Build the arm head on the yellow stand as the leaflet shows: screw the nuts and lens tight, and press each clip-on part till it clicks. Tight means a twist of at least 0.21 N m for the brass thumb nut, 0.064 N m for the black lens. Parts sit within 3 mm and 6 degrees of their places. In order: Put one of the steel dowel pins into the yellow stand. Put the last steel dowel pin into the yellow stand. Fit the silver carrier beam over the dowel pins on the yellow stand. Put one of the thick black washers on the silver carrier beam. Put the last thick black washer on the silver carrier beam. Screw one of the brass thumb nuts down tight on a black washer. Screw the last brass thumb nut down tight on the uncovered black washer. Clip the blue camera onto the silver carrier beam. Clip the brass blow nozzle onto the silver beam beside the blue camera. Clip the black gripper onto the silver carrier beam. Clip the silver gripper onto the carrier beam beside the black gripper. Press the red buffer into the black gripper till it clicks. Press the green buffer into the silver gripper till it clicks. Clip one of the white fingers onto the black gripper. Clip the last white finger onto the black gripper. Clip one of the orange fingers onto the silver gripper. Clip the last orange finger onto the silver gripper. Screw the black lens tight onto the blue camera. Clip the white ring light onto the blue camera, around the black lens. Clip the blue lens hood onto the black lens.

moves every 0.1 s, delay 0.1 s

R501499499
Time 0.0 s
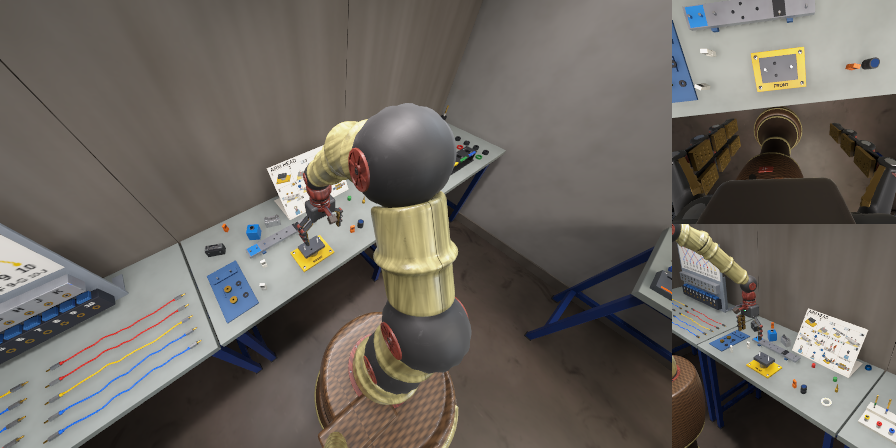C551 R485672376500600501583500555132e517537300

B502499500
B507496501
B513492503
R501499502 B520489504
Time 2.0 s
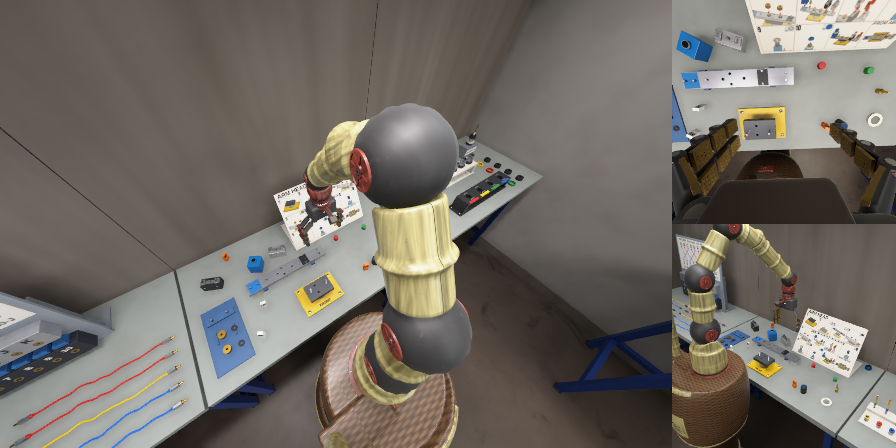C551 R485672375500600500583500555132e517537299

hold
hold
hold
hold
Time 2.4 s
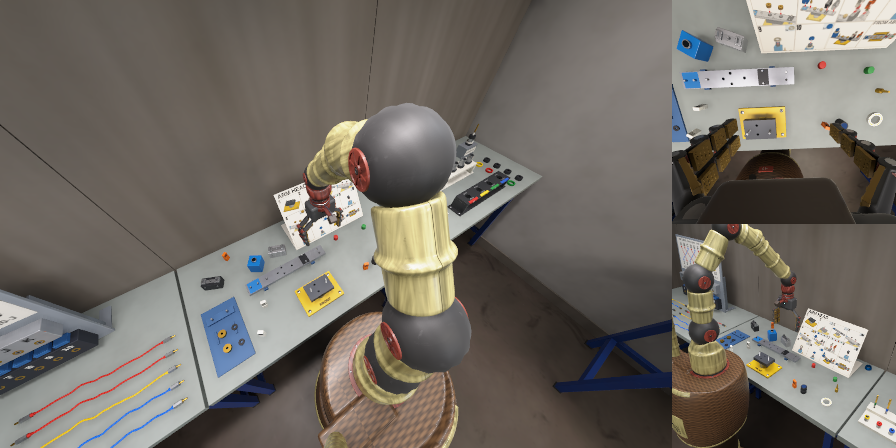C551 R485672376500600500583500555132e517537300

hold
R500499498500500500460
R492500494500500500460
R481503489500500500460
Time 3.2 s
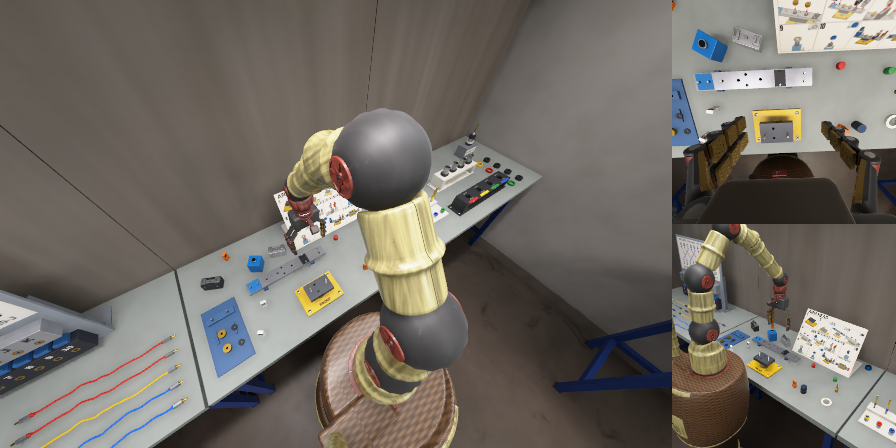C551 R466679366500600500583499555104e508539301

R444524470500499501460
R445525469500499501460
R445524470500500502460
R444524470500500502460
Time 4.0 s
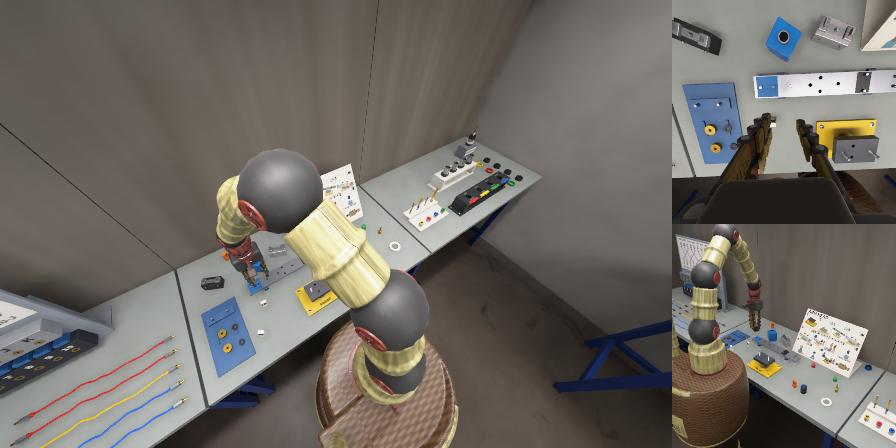C551 R418701340501600501583499555031e478554302

R444524470
R445524471
R449525473
R456525476
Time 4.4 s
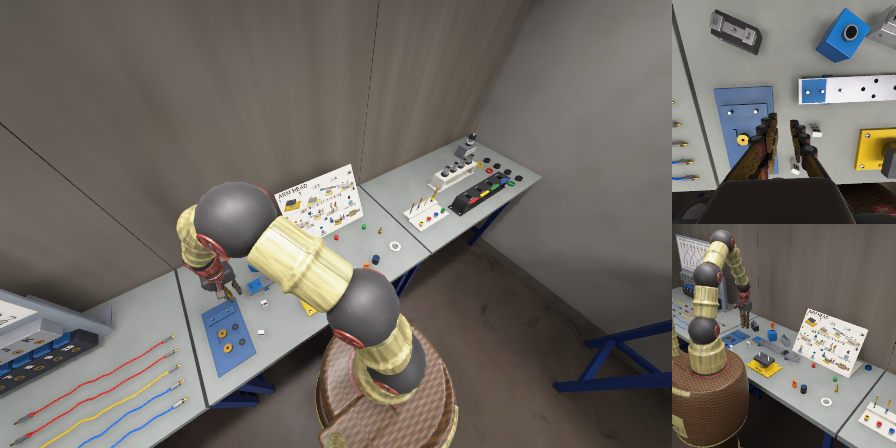C551 R396712328501600500583499555020e461565299

R469522483
R483516491
R494507497
hold
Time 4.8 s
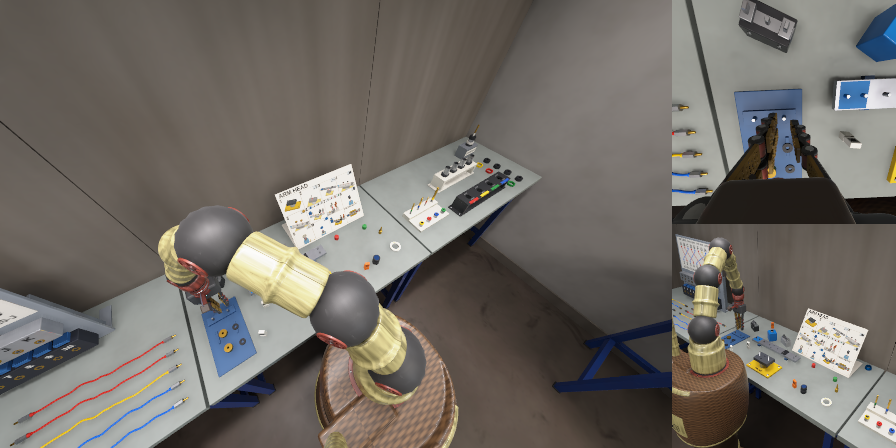C551 R387719323500600500583500555020e454573298

R501498500
hold
hold
hold
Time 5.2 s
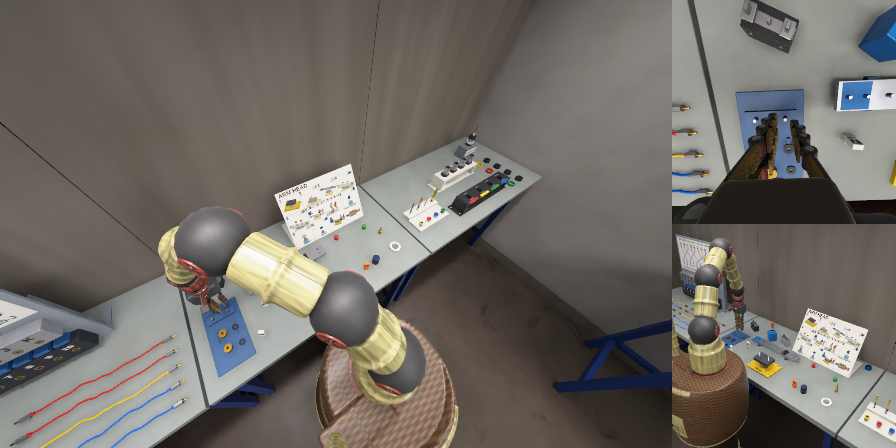C551 R386719323499600500583501555020e453573298

R502497500
hold
hold
hold
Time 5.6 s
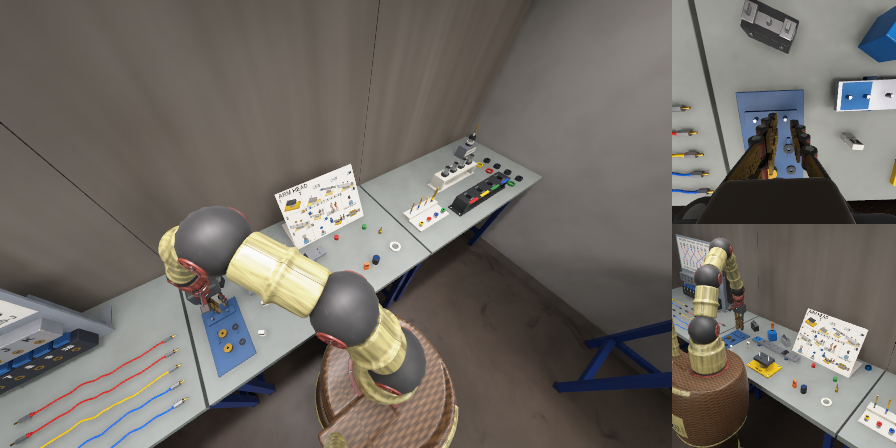C551 R386719323499600500583501555020e454573298

hold
R502505500
R502512501
R503519501
R502521502501500500500
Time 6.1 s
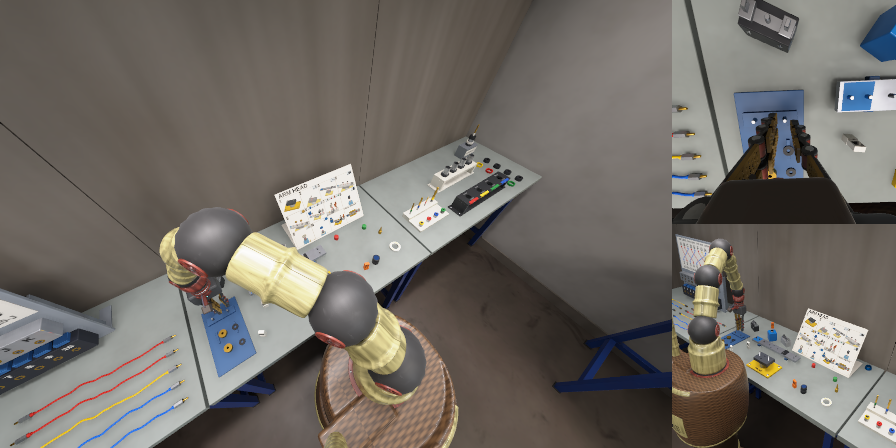C551 R386723323499600500583501555020e452576299

R502518501
R502512500
hold
hold
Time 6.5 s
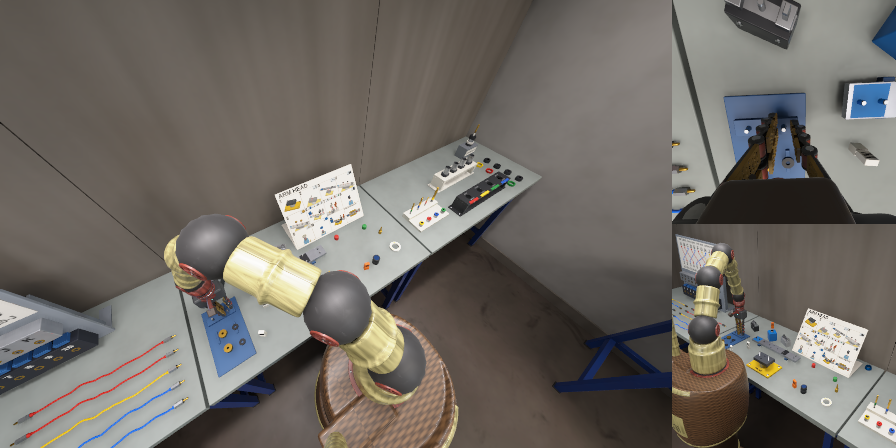C551 R387730324500600501583500555020e450579299

hold
R501499499500500500480
hold
R501498500
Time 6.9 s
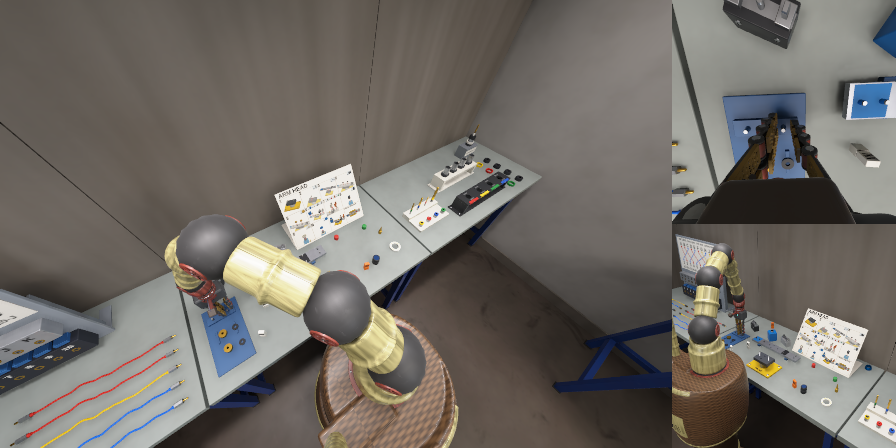C551 R387730324500600501583500555020e449580299

hold
hold
hold
hold
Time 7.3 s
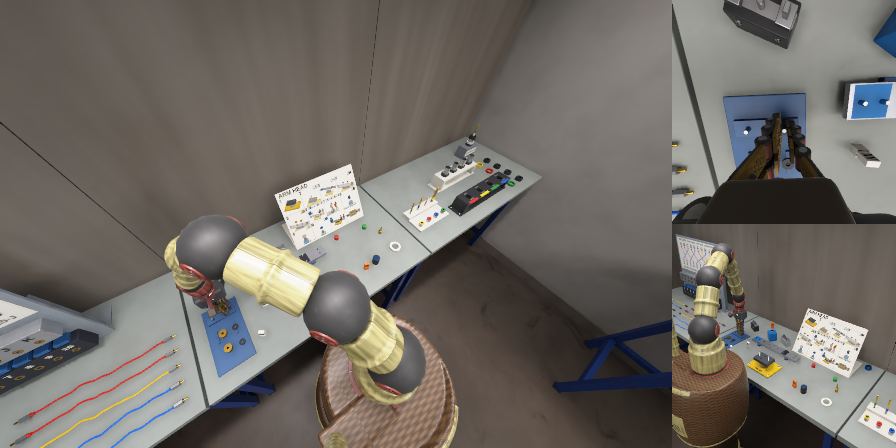C551 R387730324500600501583500555007e450580299

hold
hold
hold
R502489500
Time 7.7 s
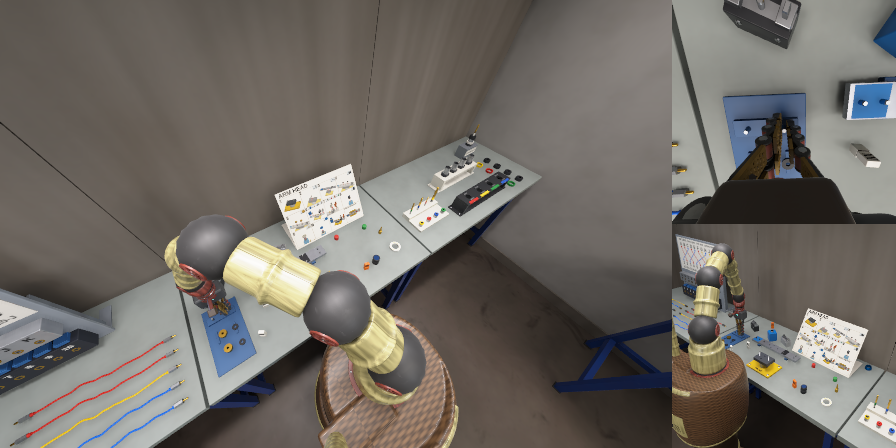C551 R387730324500600501583500555007e450580299

R504477500
R511463502
R521455504500502500500
R536456509500505500500
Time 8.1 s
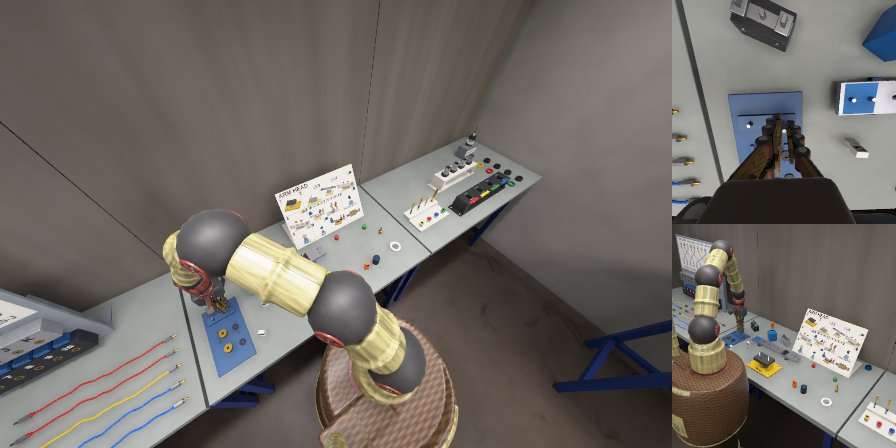C551 R389722324499600501583500555007e454574298

R550462513500507499500
R559472515499509499500
R563480516499510499500
R565488516500512498500
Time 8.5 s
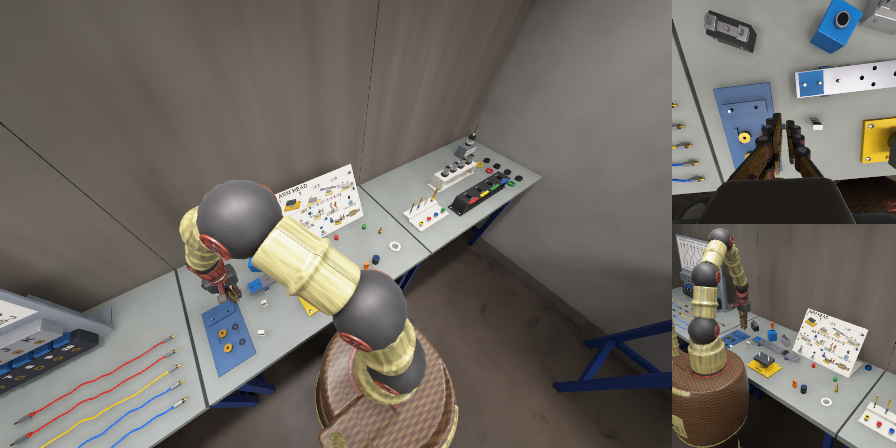C551 R406707329498600501588501547007e470558298

R565490516500513498500
R565490516500513499500
R566489516500513499500
R567490517501513499500
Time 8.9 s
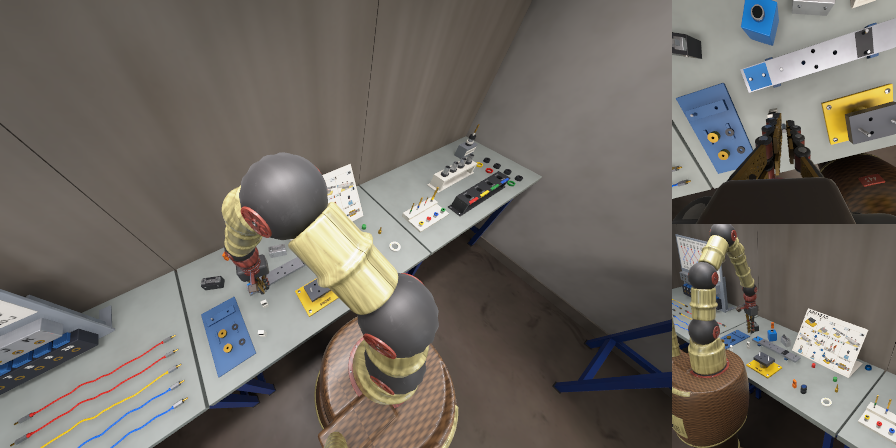C551 R436702337498600500596501529007e490548300

R566492517501513498500
R565498516500511498500
R561506515500509498500
R550518513501507499500
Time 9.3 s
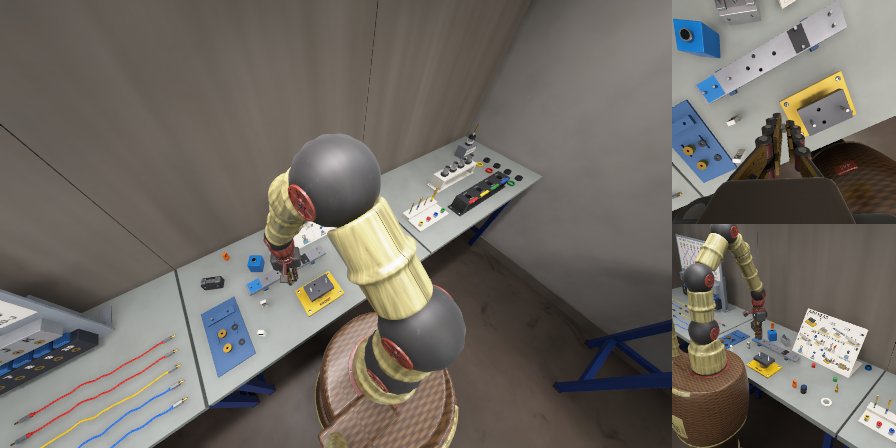C551 R462700344499600501599501512007e503544301

R536527509501504499500
R520527504
R509522501500501499500e488513520
R503512500e491508513
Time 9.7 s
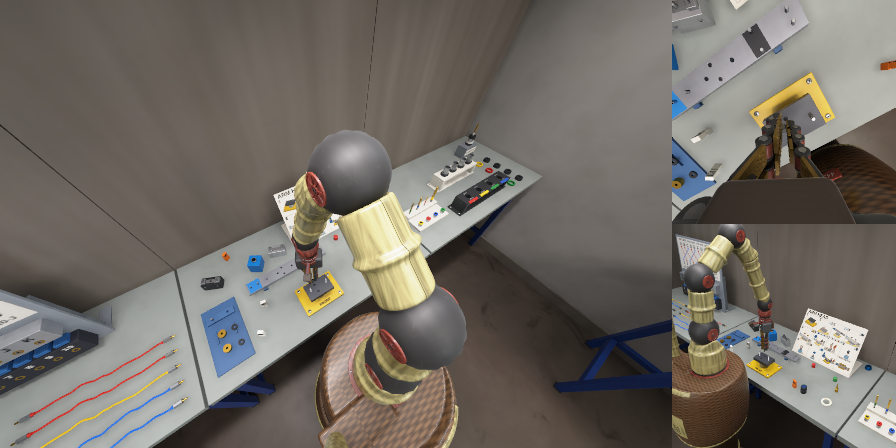C551 R474710348499600501600501507007e503548307

Re495504506
hold
hold
hold
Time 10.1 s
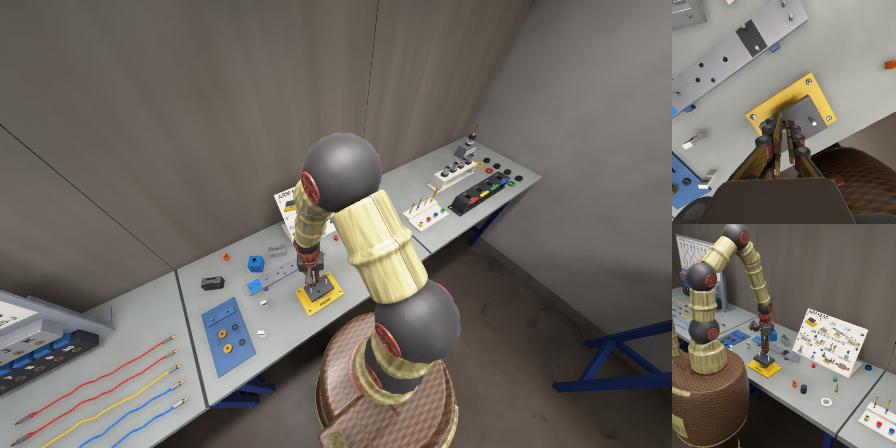C551 R475713348500600501600500507007e501550310

hold
R501500500
R501502501
R501504501
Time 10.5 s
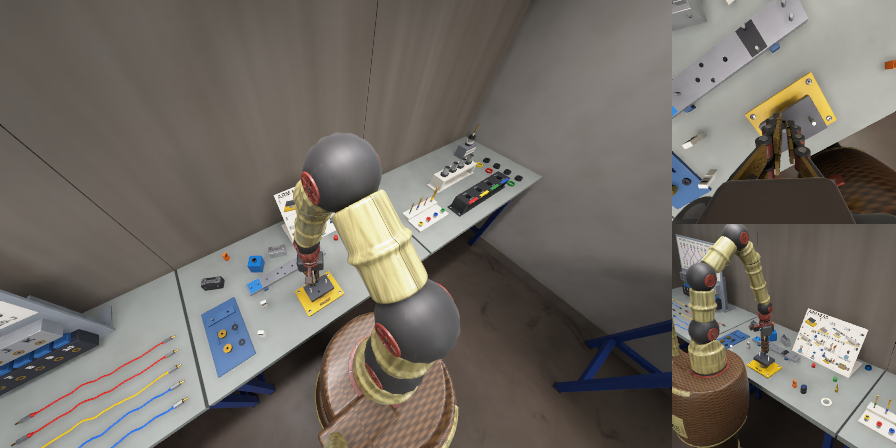C551 R475714348500600501600500507007e501551311

R501504500
R502504500
R502504500
R501504499
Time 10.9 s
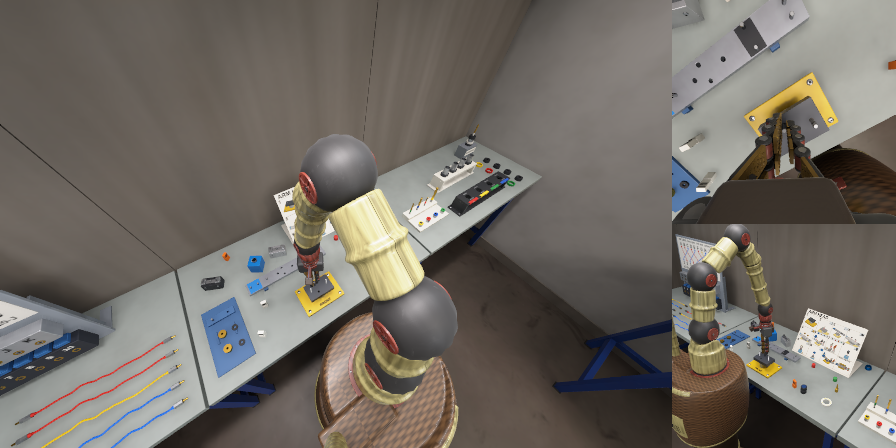C551 R475716348500600501600500507007e500552312

R501504499
R501504500
R502504500
R502503500
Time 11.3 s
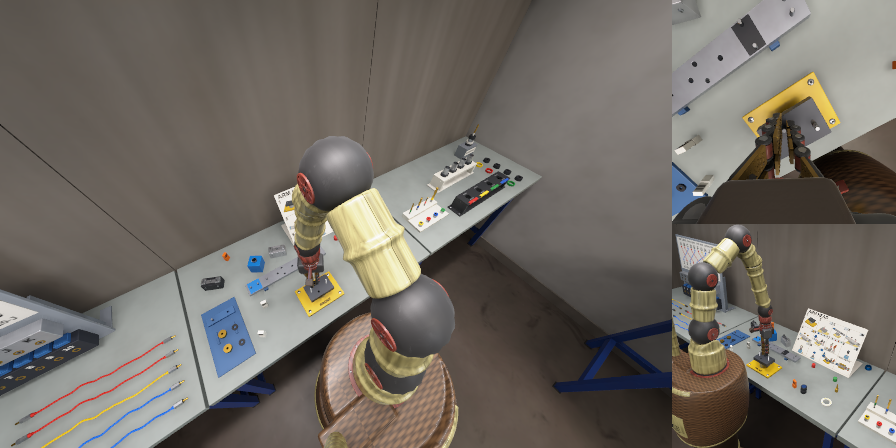C551 R475719348500600501600500507007e499554314

hold
hold
R502499499
R502499499500500500512
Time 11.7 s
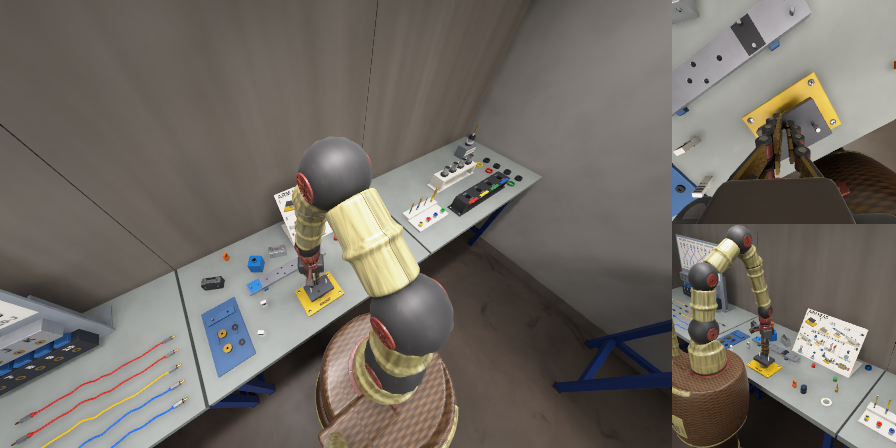C551 R475719348500600501600500506006e499554314

hold
hold
hold
hold
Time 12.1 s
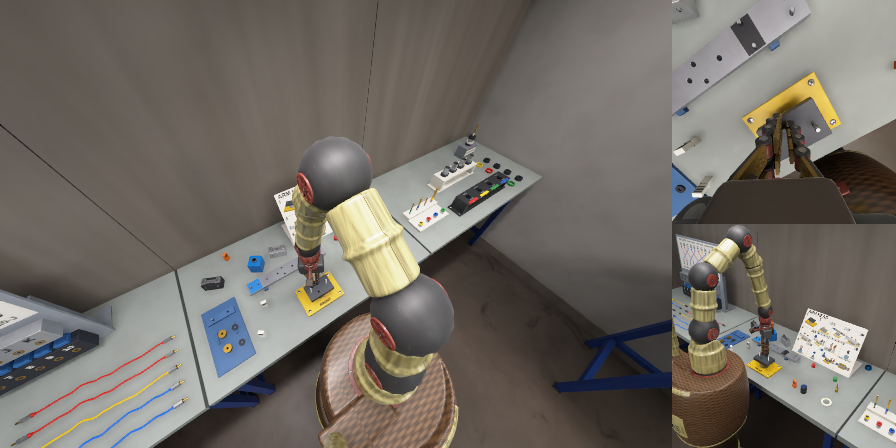C551 R475719348500600501600500506007e499554314

R501498500
hold
hold
hold
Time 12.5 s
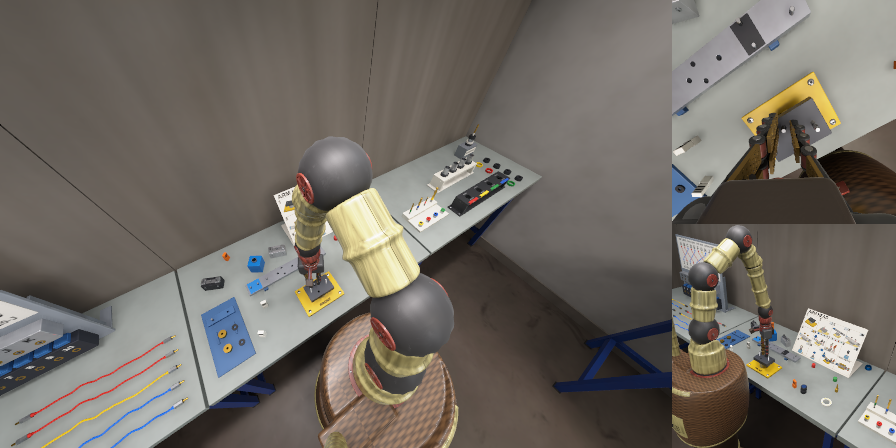C551 R475719348500600501600500506019e499554314

hold
R501489499
R501478499
R501466499
R499459499
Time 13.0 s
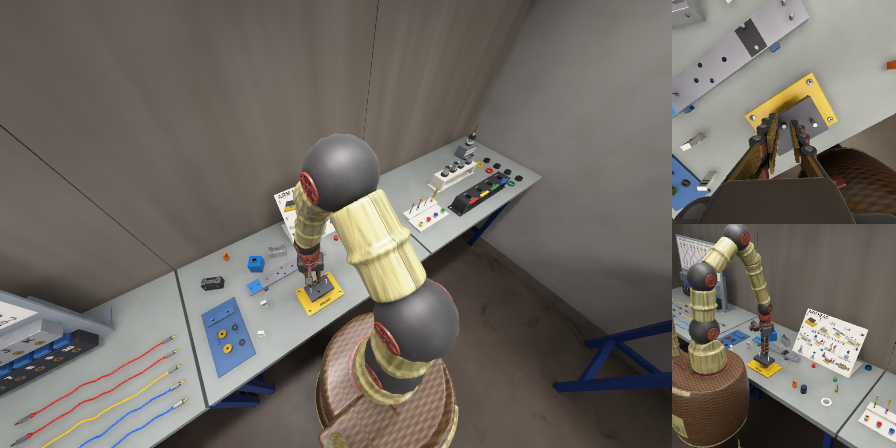C551 R475713348500600501600500506019e501551311

R490451497500499500500
R479448493500498500500
R463455488500496500500
R450467484499494499500
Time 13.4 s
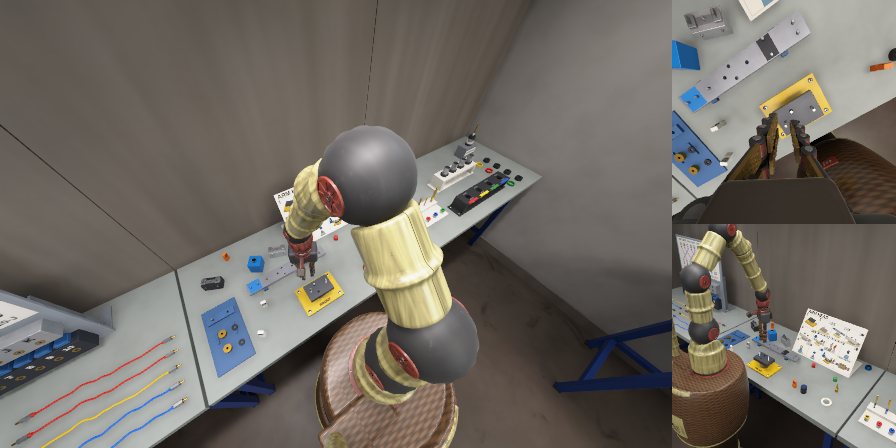C551 R466691345499600502600500509019e507540295

R440481482499492499500
R436492480499490500500
R436497479499489501500
R437498479499489501500
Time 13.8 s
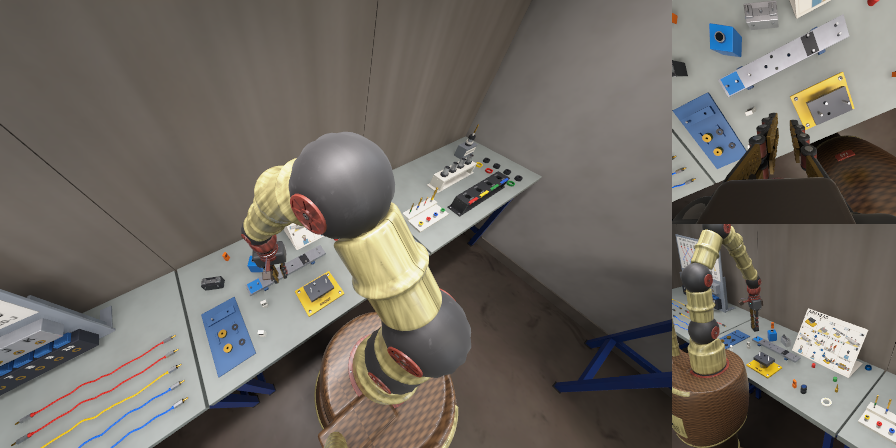C551 R441686337501600502597498523019e498541293

R437498479499489502500
R437499479499488502500
R437499479499488501500
R436500479499489501500
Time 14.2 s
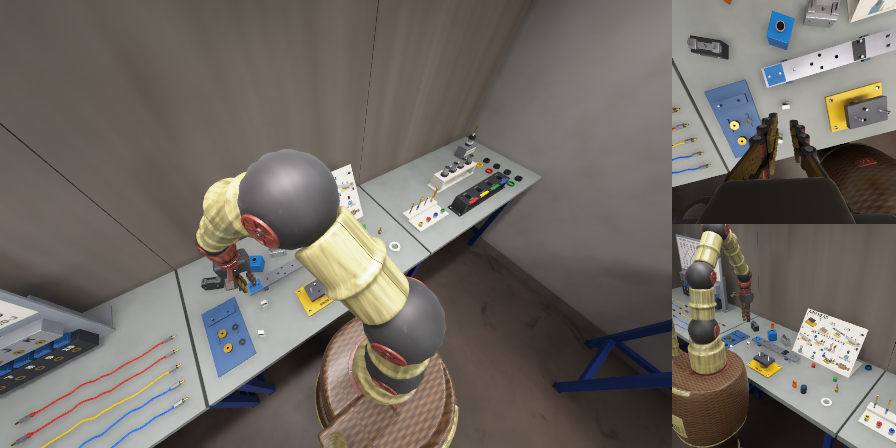C551 R418686330501600502593499537019e487545292

R436501479499489502500
R437504479499490502500
R440512480499491502500
R444524482500493502500
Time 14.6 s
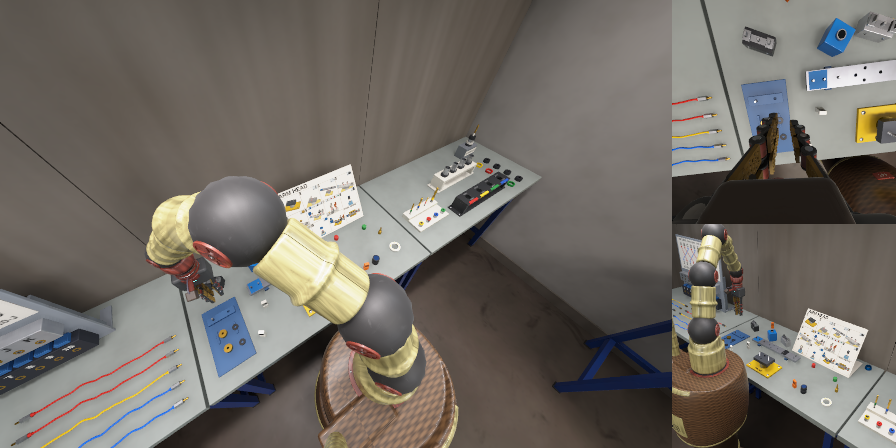C551 R388688320500600501586499551019e467556291

R458540485500495501500
R471551490500497501500
R486557495
R496554498
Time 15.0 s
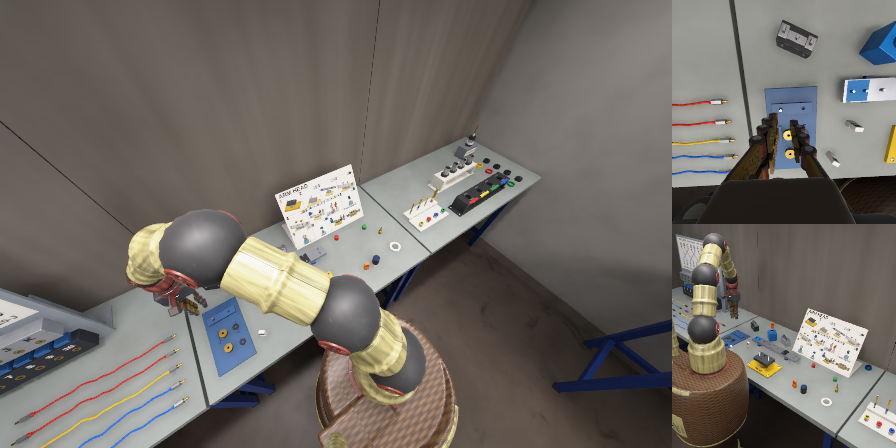C551 R375708316501600501583499555019e452571292

R502541499
R502527499
R501512499
hold
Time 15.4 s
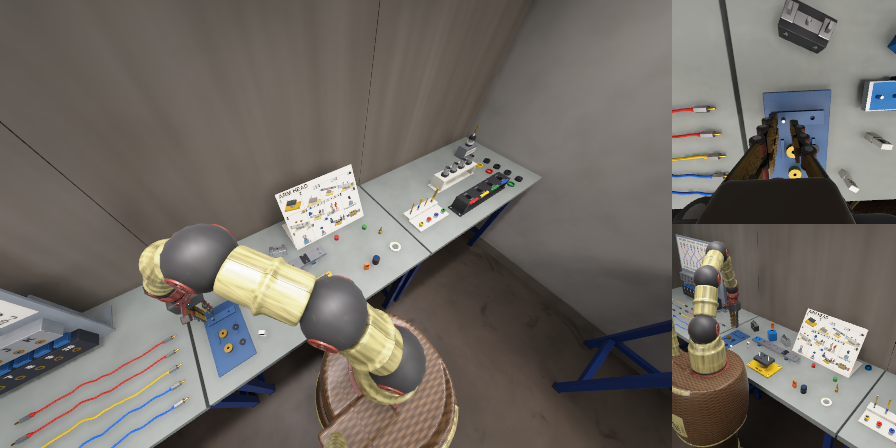C551 R374722315500600501583499555019e447579293

hold
hold
hold
hold
R501510500
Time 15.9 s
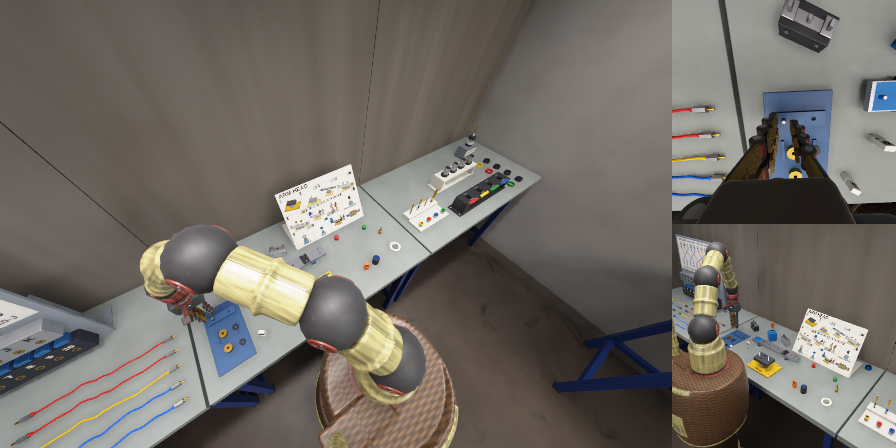C551 R374722316500600501583500555019e447579293

R502520500
R502523499
R501517500500499501500
R502508499
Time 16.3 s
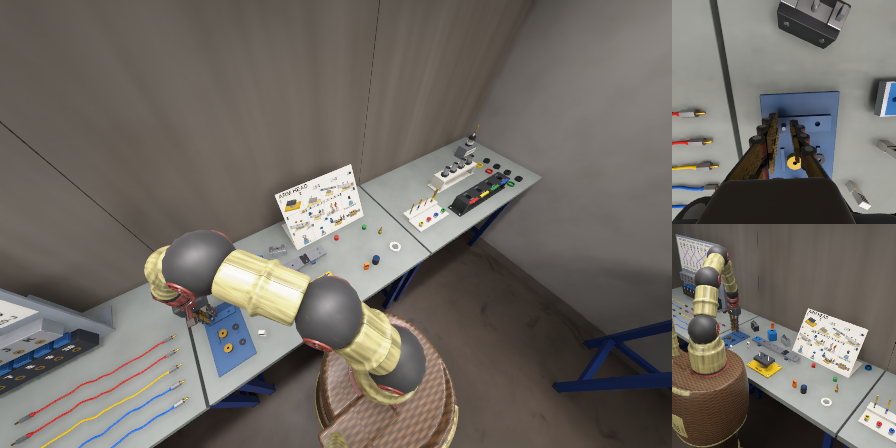C551 R374730315500600501583500555019e445583294

R502501500
hold
R501498500500500500482
hold
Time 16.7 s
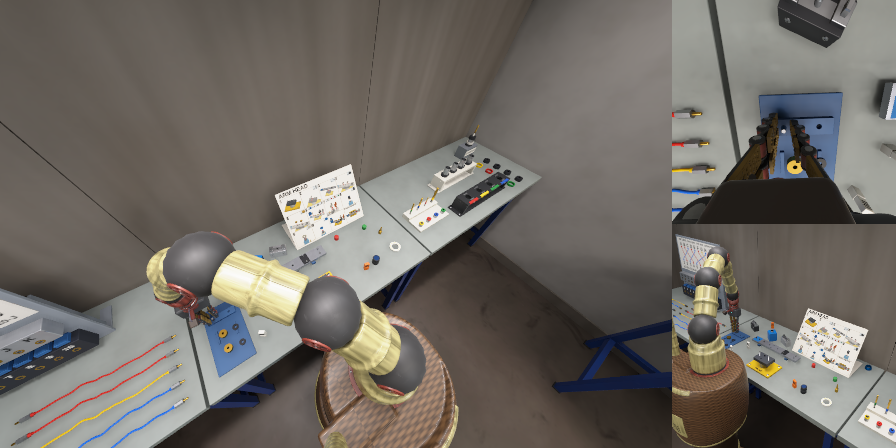C551 R374731316499600501583500556019e444585295

R501498499
hold
hold
R502498500
